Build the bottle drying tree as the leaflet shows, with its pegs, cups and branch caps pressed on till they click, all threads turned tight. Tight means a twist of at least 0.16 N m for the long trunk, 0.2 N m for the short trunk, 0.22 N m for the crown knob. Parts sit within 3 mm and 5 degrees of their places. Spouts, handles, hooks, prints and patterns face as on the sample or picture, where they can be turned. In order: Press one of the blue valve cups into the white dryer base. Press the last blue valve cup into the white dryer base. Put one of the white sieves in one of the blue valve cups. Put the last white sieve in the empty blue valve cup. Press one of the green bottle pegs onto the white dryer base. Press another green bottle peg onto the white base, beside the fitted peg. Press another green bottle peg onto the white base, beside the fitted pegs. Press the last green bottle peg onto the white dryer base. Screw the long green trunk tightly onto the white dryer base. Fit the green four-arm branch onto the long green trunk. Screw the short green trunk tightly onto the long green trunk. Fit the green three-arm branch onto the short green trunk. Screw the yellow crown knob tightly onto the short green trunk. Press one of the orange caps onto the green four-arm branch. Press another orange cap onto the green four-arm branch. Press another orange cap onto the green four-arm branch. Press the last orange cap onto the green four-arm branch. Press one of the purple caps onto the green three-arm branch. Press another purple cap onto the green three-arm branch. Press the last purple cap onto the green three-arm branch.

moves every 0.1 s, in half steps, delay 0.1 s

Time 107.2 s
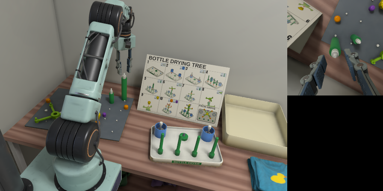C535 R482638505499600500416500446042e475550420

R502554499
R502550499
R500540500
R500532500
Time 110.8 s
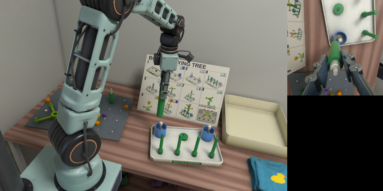C535 R532626439500600500513500401029e485523373

R573524462500468500500
R563538470499474498500
R551544477499478498500
R538540482499484498500
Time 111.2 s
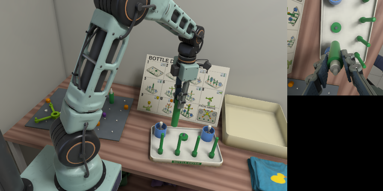C535 R546633432499600500534500406029e493526373

R528532488502490499500
R513518495502494499500
hold
hold
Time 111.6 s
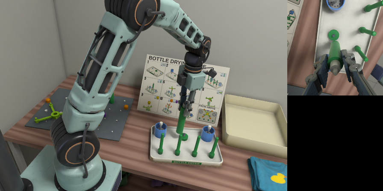C535 R550638430500600501539501408029e496528374

hold
R517506506
R534512510
R532516511
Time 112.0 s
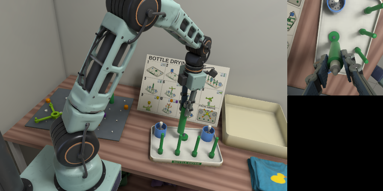C535 R553639432500600500539500408029e499530375

R521516508
R509514504499500498500
R503516501
R500516500
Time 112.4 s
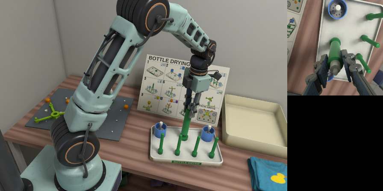C535 R556643433500600500539500408029e502532378

R500514500
hold
hold
R500506500500516500500
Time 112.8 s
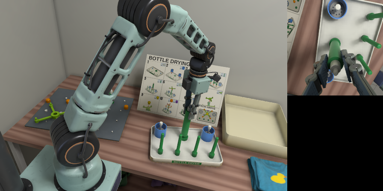C535 R556644433500600500539500408029e503532378

R500504500500538500500
R500504500500570500500
R502504499499596498500
R500504500499606498500
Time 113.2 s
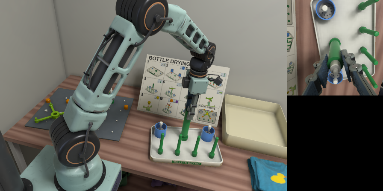C535 R556644432500600500491500400029e501532380

R502504499499610498500
R502504499499612498500
R500502500499610498500
R500502500498610497500
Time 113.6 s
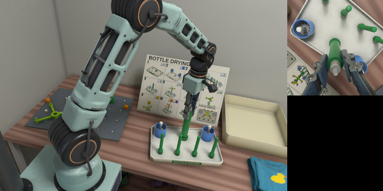C535 R556644432499600500420500440029e498532383

R500502500498612497500
R500502500499612498500
R502502499501610497500
R500502500500610496500
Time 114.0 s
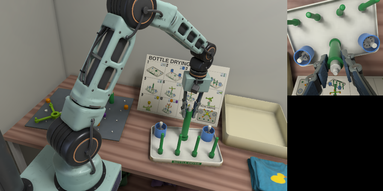C535 R556644432499600500402499520029e495532387

R500502500498608497500
R502502499498610497500
R502502499498610497500
R502500499498610497500
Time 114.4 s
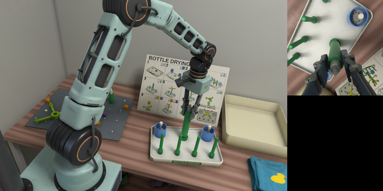C535 R556644432499600501448498586029e492532391

R502500499498610497500
R503500501498610497500
R503500501496610498500
R503500501496612498500
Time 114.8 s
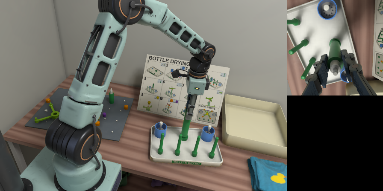C535 R556645433499600501529499596029e488533395

R503500501496610498500
R503500501497608499500
R504498500499610498500
R504498500499610498500
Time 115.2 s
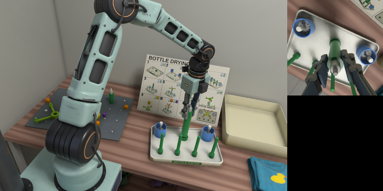C535 R556645433500600501591500542029e484536401

R504498500499610498500
R504498500499608498500
R504498500499602498500
R504496500499562498500
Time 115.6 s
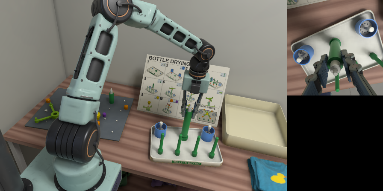C535 R556645433499600500593501464029e480539407

R504496500499524498500
hold
hold
R503496498499498498510
